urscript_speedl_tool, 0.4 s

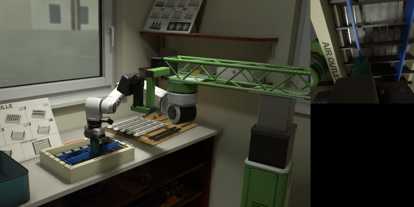R -270 600 1413, -1 100 0, -79 -1 61, 3. Base. Camera 678, 1 25 97, 100 -3 0

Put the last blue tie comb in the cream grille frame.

speedl(in_tool([0.000, 0.000, 0.025, 0.00, 0.00, 0.24]), a=5)
rq_move(254)
set_base([0.000, 0.000, 0.000])
